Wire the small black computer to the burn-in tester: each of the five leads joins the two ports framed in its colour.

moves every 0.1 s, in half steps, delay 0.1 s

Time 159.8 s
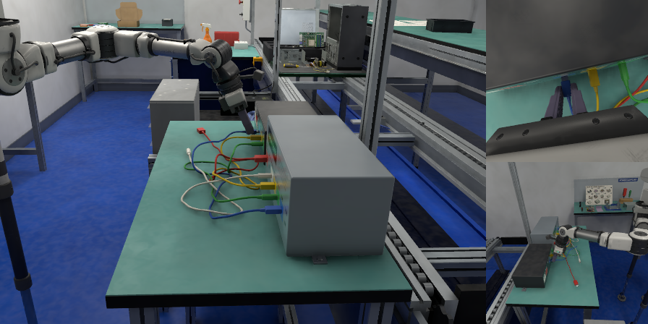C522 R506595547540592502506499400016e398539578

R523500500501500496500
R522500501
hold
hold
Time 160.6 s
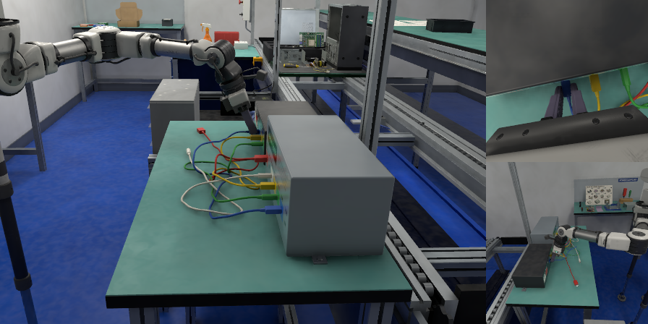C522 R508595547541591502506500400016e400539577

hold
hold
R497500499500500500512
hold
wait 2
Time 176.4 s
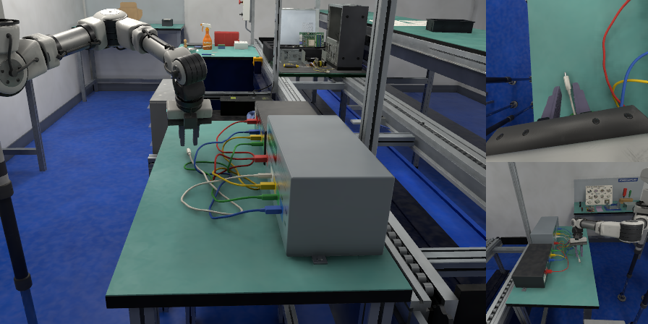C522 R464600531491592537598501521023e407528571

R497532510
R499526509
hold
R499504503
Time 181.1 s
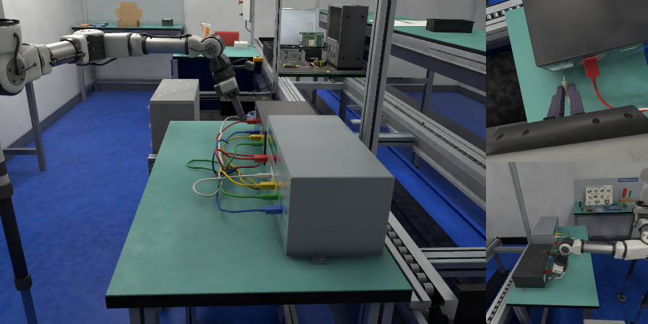C522 R499596585539592501506499400011e386542582

R509500501
R518500502e517492494
R520500503e519492493
R518500502e517496494
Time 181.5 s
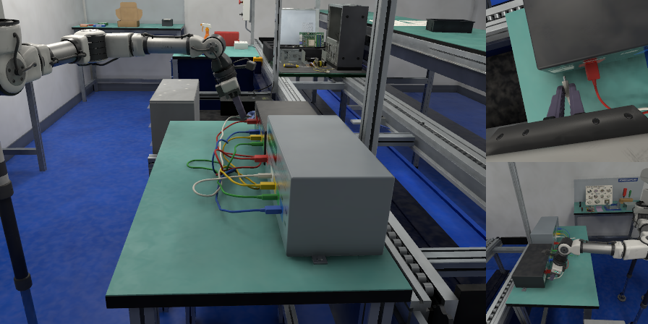C522 R501596586539592501506499400011e388541582

R517500500502500499500e515500495
R520502501
R522500503501500497500
R527500503501500496500
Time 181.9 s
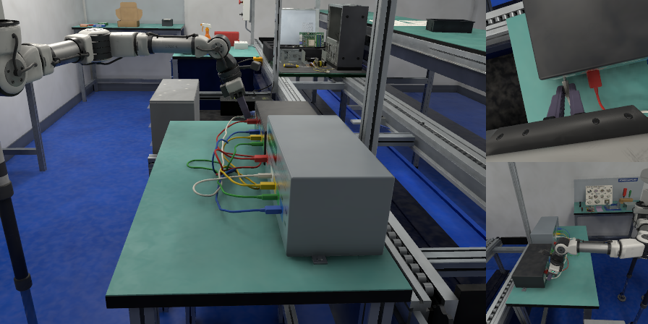C522 R504596586539592502506499400011e392541581

hold
hold
R516500503
hold
R513500502
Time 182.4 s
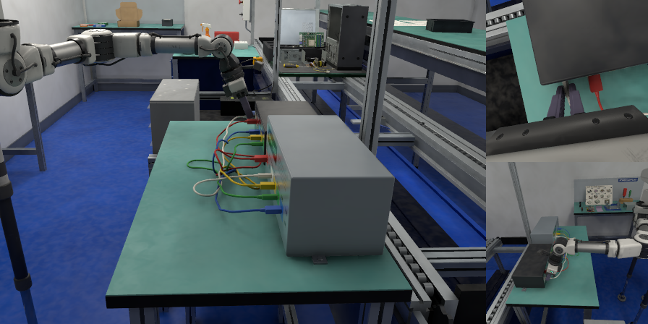C522 R506596586538592501505499400011e394542580

R505500502
R498500501
R496500501
hold
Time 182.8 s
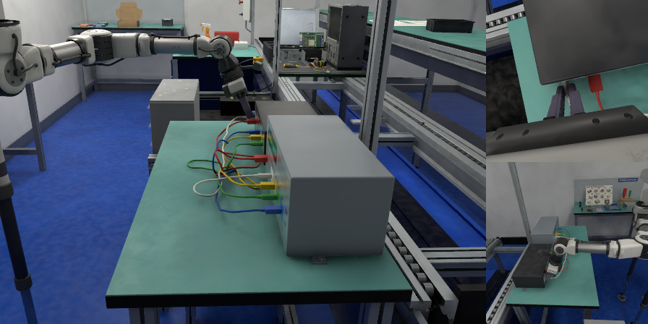C522 R506596586540592502506500400011e392542580

hold
R498500501500500500512
hold
hold
hold
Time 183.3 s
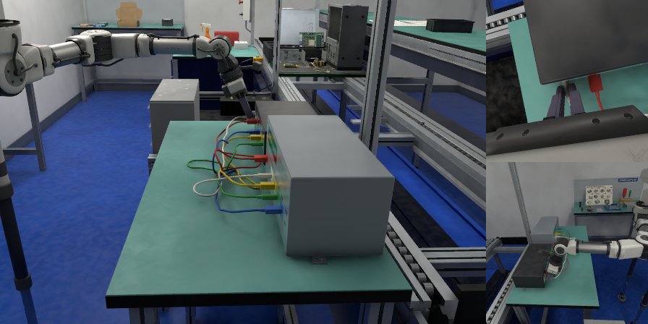C522 R506596586541591502506500400018e392542581

R497496499
R487480498
R475460496500500500540
R461446486500500500540e461466510
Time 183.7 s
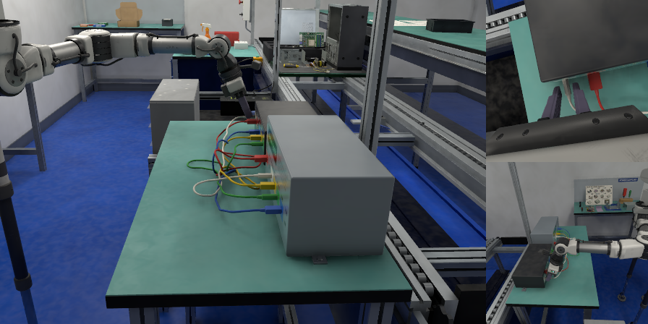C522 R504594586540591502506500400023e391541581

R452444473501500502533e457460509
R442448457499500504500e454460508
R437454444498500505500e451466507
R433456439499500504500e453464504
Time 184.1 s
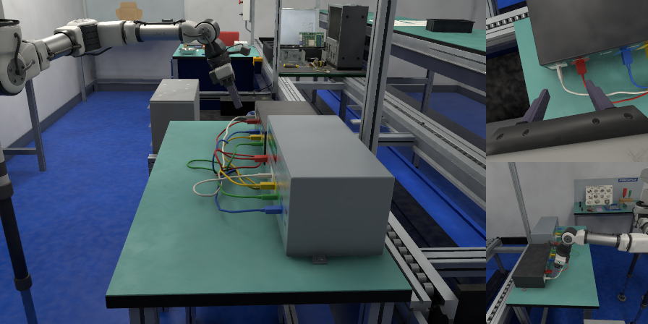C522 R495583581540592502506500400070e382534583

R435458438500500506500e454464502
R436458440e461468499
R442462445498500505500e465470498
R452470456498500505500e471476498
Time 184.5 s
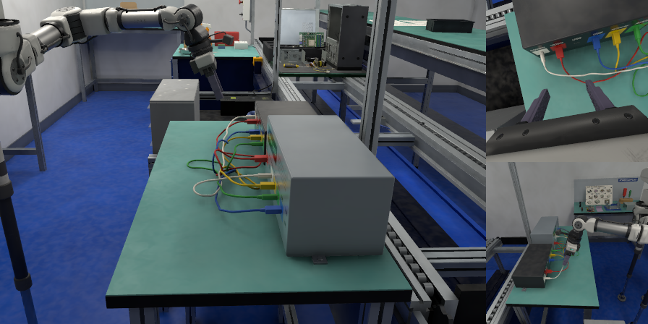C522 R481574568537593503506500400070e372527583

R465476468e482480496
R481488482
hold
hold
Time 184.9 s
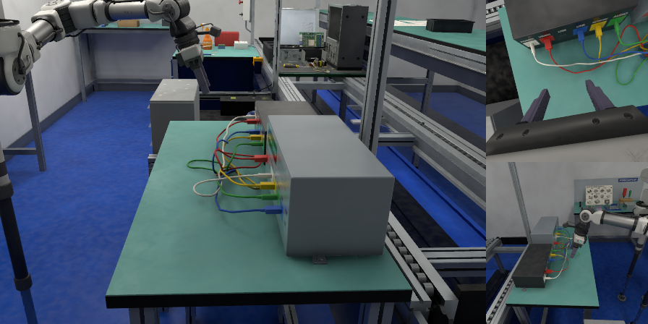C522 R474569561535594502506500400070e367522583

hold
hold
hold
hold
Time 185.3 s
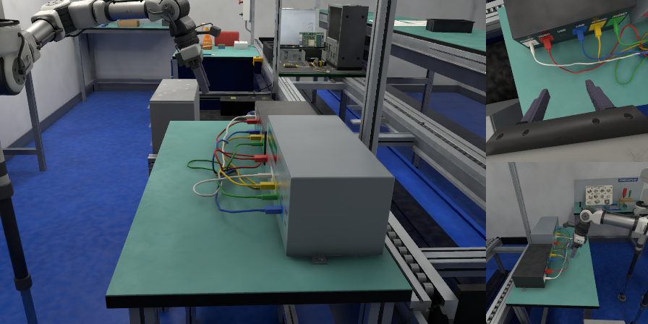C522 R474568561535594502506499400070e367523583

hold
hold
hold
hold
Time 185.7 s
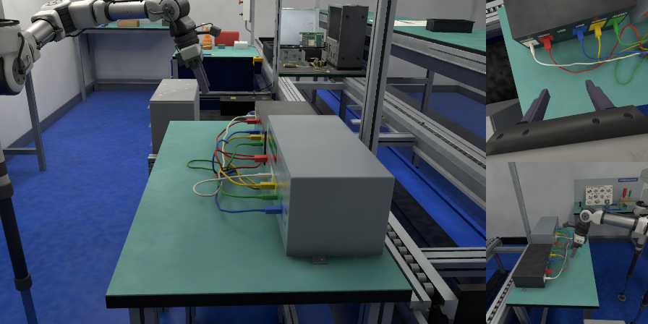C522 R474568561535594501506499400070e367523583

done
